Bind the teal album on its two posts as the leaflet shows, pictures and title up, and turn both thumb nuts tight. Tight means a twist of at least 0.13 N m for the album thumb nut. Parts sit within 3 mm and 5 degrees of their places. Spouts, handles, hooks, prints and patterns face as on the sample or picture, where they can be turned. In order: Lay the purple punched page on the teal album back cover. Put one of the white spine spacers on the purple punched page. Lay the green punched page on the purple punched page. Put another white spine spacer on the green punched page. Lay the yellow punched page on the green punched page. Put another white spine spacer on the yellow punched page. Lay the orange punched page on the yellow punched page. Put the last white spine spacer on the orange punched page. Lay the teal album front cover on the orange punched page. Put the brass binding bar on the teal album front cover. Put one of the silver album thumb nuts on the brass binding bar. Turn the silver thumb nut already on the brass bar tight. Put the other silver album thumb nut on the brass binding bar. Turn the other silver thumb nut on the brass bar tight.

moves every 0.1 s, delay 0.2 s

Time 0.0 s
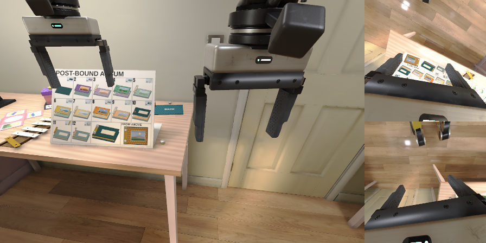C530 R522536299500600500400500491110e592494283 L444526335500600500400500490110e416487271

hold
R500498500 L500498500
R500491500e500491500 L500491500e500491500
R500483500e500482500 L500483500e500482500
R500477500e500478500 L500477500e500478500
R500474500e499478500 L500474500e502478500
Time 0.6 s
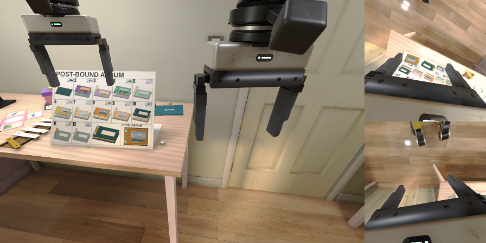C530 R522535299500600500400500491110e591495283 L444526335500600500400500490110e416488271

R500476500e499478500 L500476500e501479500
R500478500e500479500 L500478500e500479500
R500480500e500479500 L500480500e500479500
R500480500e500479500 L500480500e500479500
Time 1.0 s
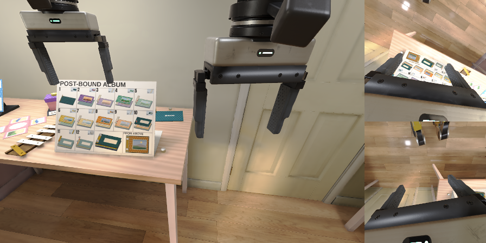C530 R522534299500600500400500491110e591494283 L444525335500600500400500490110e417488271

R500482500e500480500 L500482500e499480500
R500487500e501482501 L500487500e497482500
hold
hold
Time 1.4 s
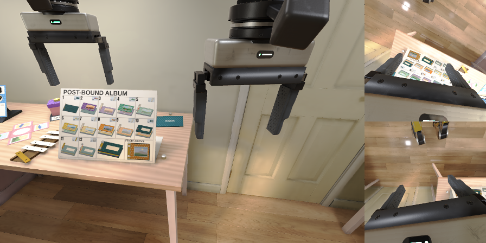C530 R522535299500600500400500490110e591494283 L444525335500600500400500490110e416488271

hold
hold
hold
hold
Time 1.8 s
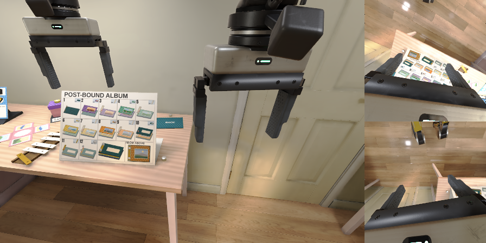C530 R522536299500600500400500491110e592494283 L444527335500600500400500490110e416487271

B501500505
B503500512
B505500521
B506500529
L499500500 B508500537
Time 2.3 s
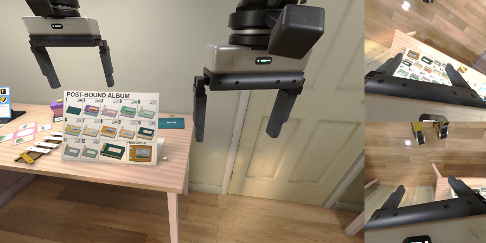C530 R522536299500600500400500491110e591494283 L444526335500600500400500490110e416487271

R499499500 B510501544
L499500500 B512501551
B513501558
B514500564
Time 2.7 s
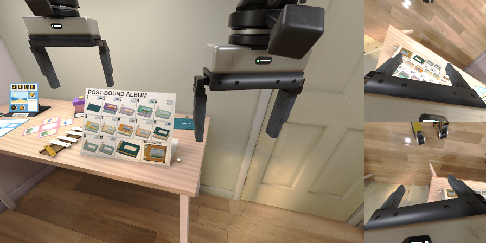C530 R522536299500600500400500491110e591494283 L444526335500600500400500490110e415487271

B515501568
B516501572
R499500500 L499500500 B517501576
B517501579
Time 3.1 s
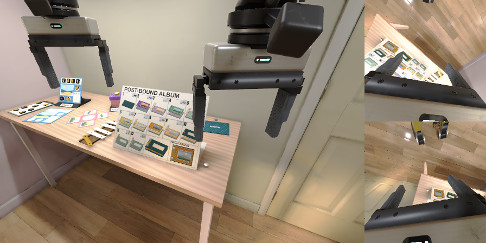C530 R522536299500600500400500491110e591494283 L444526335500600500400500490110e415487271

B518502581
B518502582
B518501583
B518501582
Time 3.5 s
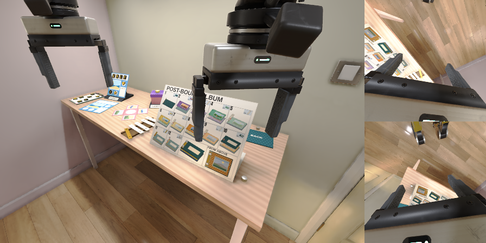C530 R522536299500600500400500491110e591494283 L443526335500600500400500490110e415487271

L500500499 B518501580
B517501578
B517501575
B516501571
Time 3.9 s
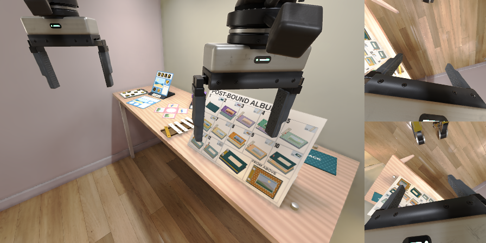C530 R522536299500600500400500491110e591493283 L443527335500600500400500490110e415487271

B515501566
B513501560
B512501554
L501499500 B511501548
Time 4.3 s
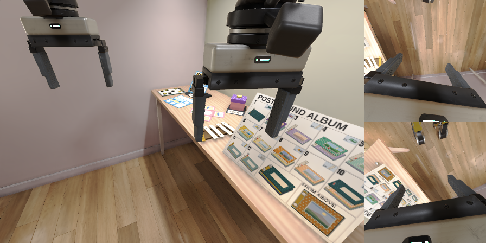C530 R522536299500600500400500491110e591493283 L443527335500600500400500490110e415487270

B509500542
B507500534
R501500499 L501500500 B506500526
B504500517
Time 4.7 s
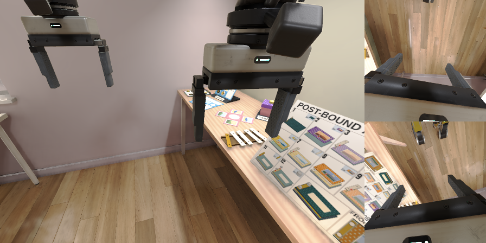C530 R522536299500600500400500491110e591493283 L444526335500600500400500490110e416487270

L501501501 B502500509
R501500500 B502500500
B507500490
B515500479
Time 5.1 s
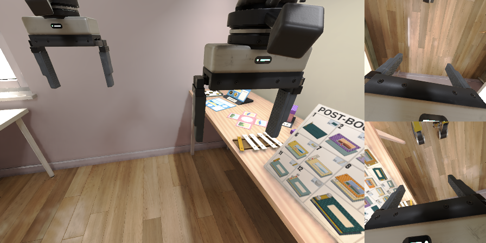C530 R522536299500600500400500491110e591494283 L444527335500600500400500490110e416487271

L501500502 B524499467
R501501501 B531499457
B538498448
L501501500 B543498441
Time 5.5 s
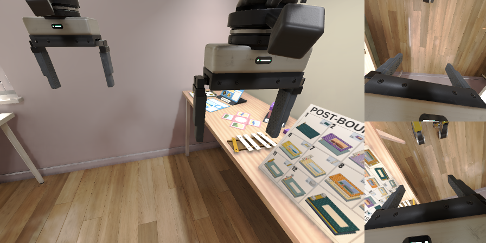C530 R522536299500600500400500491110e592494284 L444526336500600500400500490110e416487271

L501501501 B548497434
R501500501 B552497428
B554496424
B555496422
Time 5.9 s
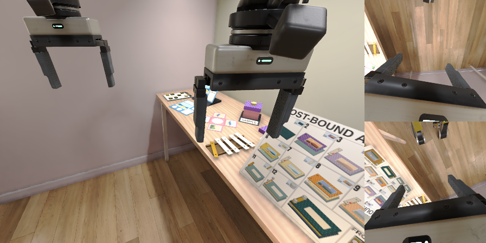C530 R522536299500600500400500491110e592494283 L444527336500600500400500490110e416487271

L501500500 B556496422
B556496423
B554496425
B550496429
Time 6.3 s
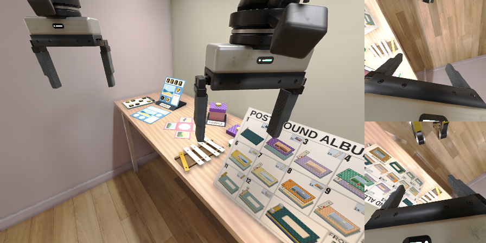C530 R522536299500600500400500491110e592494283 L444526336500600500400500490110e416487271

B546497435
B541498443
B535499452
L499499499 B528499461
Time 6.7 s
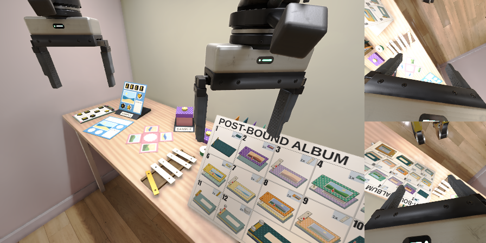C530 R522536299500600500400500491110e592494283 L444527336500600500400500490110e416487271

B520499471
B512499482
R499500499 L499500498 B505500493
L498500498
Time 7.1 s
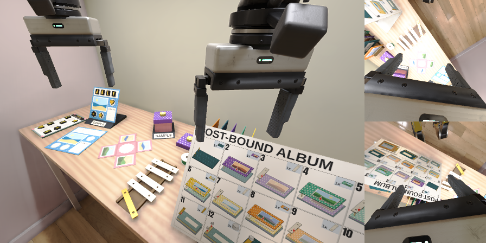C530 R522536299500600500400500491110e592494283 L444527336500600500400500490110e416487271

hold
hold
hold
hold
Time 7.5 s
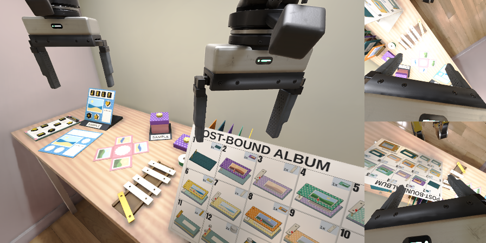C530 R522536299500600500400500491110e592494283 L444527335500600500400500490110e416487271

hold
B500500499
B503500491
B507500475
B512500458
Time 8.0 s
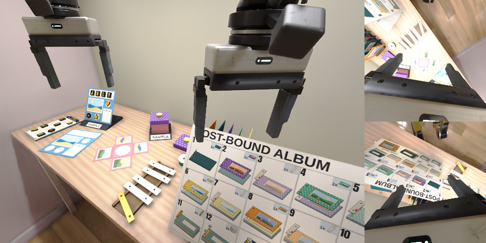C530 R522536299500600500400500491110e592494283 L444527335500600500400500490110e416487271

L502501502 B516499445
R501500500 L502500501 B518499437
B518499434
R501500500 B517499438
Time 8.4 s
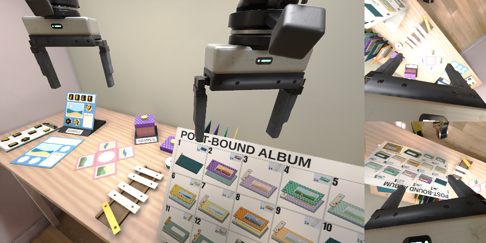C530 R522536299500600500400500491110e592494283 L444527336500600500400500490110e416487271

B515499447
B511499461
B506500478
hold
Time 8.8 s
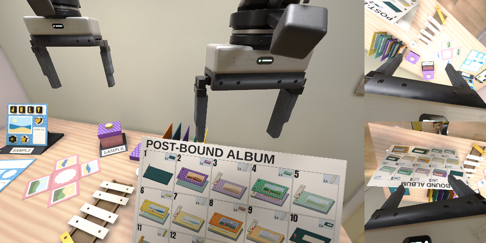C530 R523536299500600500400500491110e592494283 L444527336500600500400500490110e416487271

R498499499 L498500498
L498500499
hold
hold
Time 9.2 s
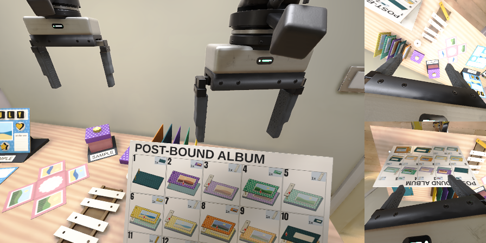C530 R522536299500600500400500491110e592494283 L444527335500600500400500490110e416487271

hold
L500500500500477500460
L500500500500454500460
L500500500500445500460
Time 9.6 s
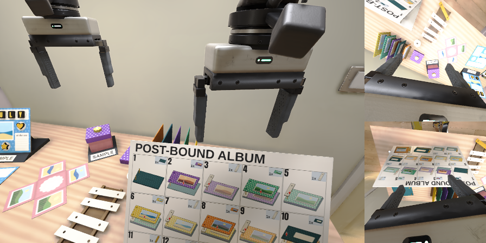C530 R522536299500600500400500491110e592494283 L444527335500600500401500486110e416487271

L500500500500445500460
L500500500500445500464
L500500500500445500500e500500500
L500499500500445500500e497503501
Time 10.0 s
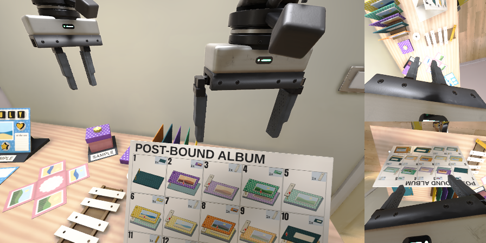C530 R522536299500600500400500491110e592494283 L444527335500600500442500419022e417485270

L500500500500445500500
L500500500500444500500e500500499
L502501500500448500500
L507508502501464500500
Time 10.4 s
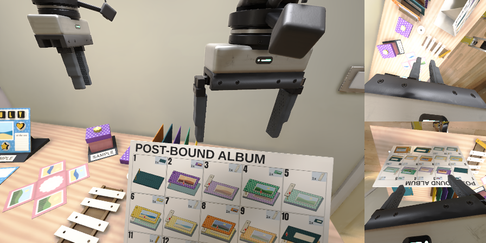C530 R522536299500600500400500491110e592494283 L444527335500600500520500402022e418485270

L515517505502482500500e499505506
L523526508503488499500e499510511
L529533511503487499500e505510512
L532535511503486499500e508512515
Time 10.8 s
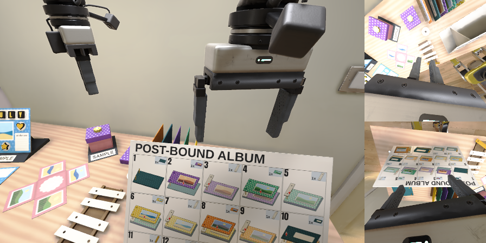C530 R522536299500600500400500490110e592494283 L448532337500600502562501422022e418486271

L533535511504485499500e510512516
L532535511504485499500e514509514
L532535511504485499500
L532536511504486499500
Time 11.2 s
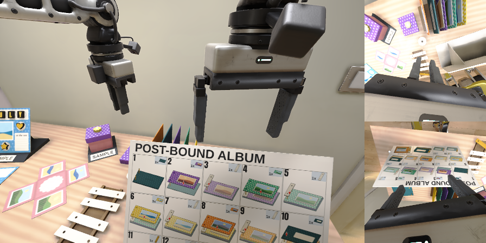C530 R522536299500600500400500491110e592494283 L462547342500600507578504437022e421491277

L532536511504486499500
L532535512504485499500
L531534512504485499500e524518516
L531534511504486498500e523520515
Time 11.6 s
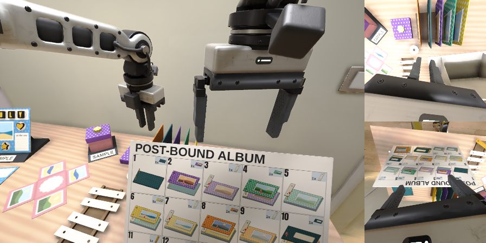C530 R522536299500600500400500491110e592494283 L476562346499599512590506456022e431495283

L528531510504487498500
L521523507503490499500
L513514504502494500500
L506507502
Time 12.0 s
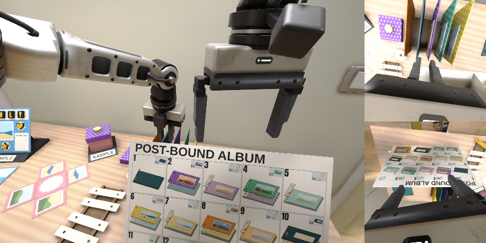C530 R522536299500600500400500491110e592494283 L489576351498598517597506475022e442503290

hold
hold
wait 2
L498507501499499498500
L496516503499499497500
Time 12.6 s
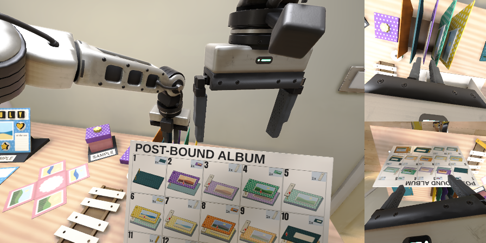C530 R522536299500600500400500491110e592494283 L491579352497598519598506479022e446505291

L496522504e493516507
L498523504500500499500e494519507
L500520503
L500514503
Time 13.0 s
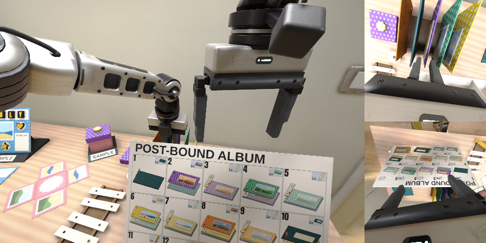C530 R522536299500600500400500491110e592494283 L490585353500598518598504480022e444509293

L500507502
hold
hold
L501500499500500500478
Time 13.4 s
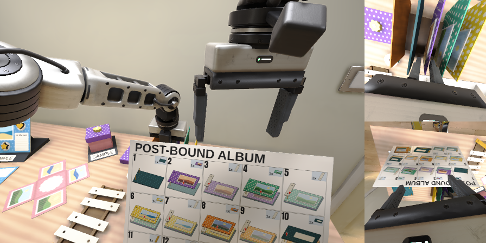C530 R522536299500600500400500491110e592494283 L490591354500598518598503480022e443513294

hold
hold
hold
hold
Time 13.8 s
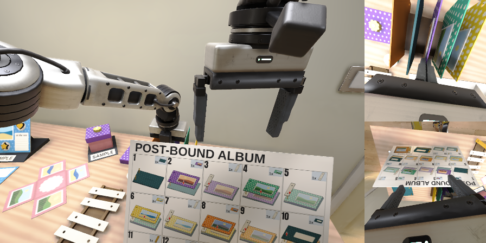C530 R522536299500600500400500491110e592494283 L490591354501598518598503480001e443513294

hold
R500500500500523500460 L500488500
R500500500500546500460e499488490 L500475500499500499500
R500500499500555500460 L499461497496497497500
R500500499500555500460e498486487 L498452494493494494500
R500500500500555500467 L498447493491493492500
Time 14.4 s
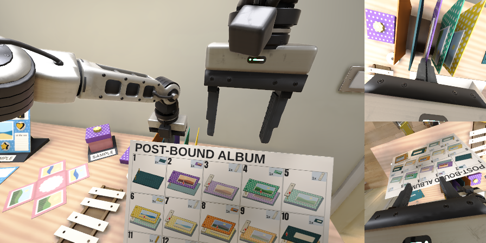C530 R522536299500600500406500534056e591492281 L490584354502599516598502480001e443511294

R500499500500555500500e497485486 L498446492490492491500
R500500500500555500500 L498449491488491491500
R500500501500552501500e496486485 L497453491488491490500
R497499503502534503500 L497463491488491490500
